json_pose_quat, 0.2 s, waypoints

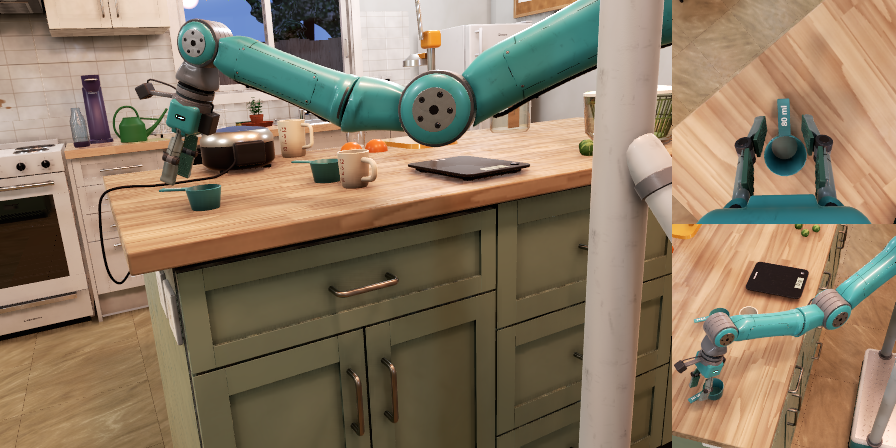R 905 635 977, 29 29 -91, 79 -61 5, 45. Camera -72 772 1103, 88 -40 -25, -43 -90 -7
{"arm": {"position": [0.905, 0.635, 0.977], "rotation": [0.069, -0.876, -0.435, -0.198], "gripper": 0.045}}

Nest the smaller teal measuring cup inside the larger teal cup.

{"arm": {"position": [0.911, 0.640, 0.960], "rotation": [0.070, -0.875, -0.435, -0.199]}}
